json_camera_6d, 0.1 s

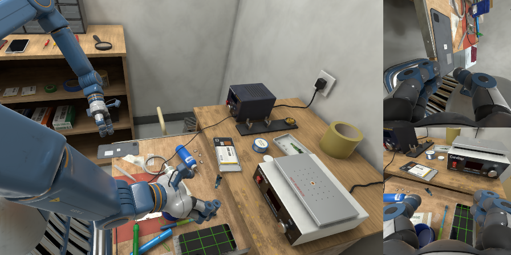R 17 158 553, 75 7 66, 49 60 -63, 85, tips 0 -55 116, 15 53 117, -16 53 117. L -343 9 874, 34 92 -18, 13 -24 -96, 18, tips 0 21 116, 15 -20 117, -15 -20 117. Camera 660, 8 -75 -66
{"right": {"position": [0.017, 0.158, 0.553], "rotation": [0.442, -0.794, -0.418, 0.490, 0.604, -0.629], "gripper": 0.085, "thumb": [0.000, -0.055, 0.116], "index": [0.015, 0.053, 0.117], "middle": [-0.016, 0.053, 0.117]}, "left": {"position": [-0.343, 0.009, 0.874], "rotation": [0.932, -0.303, 0.198, 0.126, -0.239, -0.963], "gripper": 0.018, "thumb": [0.000, 0.021, 0.116], "index": [0.015, -0.020, 0.117], "middle": [-0.015, -0.020, 0.117]}}

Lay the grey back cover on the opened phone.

{"right": {"position": [0.018, 0.159, 0.553], "rotation": [0.442, -0.794, -0.418, 0.490, 0.604, -0.629], "gripper": 0.086, "thumb": [0.000, -0.055, 0.116], "index": [0.015, 0.053, 0.117], "middle": [-0.015, 0.053, 0.117]}, "left": {"position": [-0.356, 0.012, 0.888], "rotation": [0.941, -0.245, 0.235, 0.128, -0.386, -0.914], "gripper": 0.019, "thumb": [0.000, 0.021, 0.115], "index": [0.015, -0.020, 0.117], "middle": [-0.016, -0.020, 0.117]}}
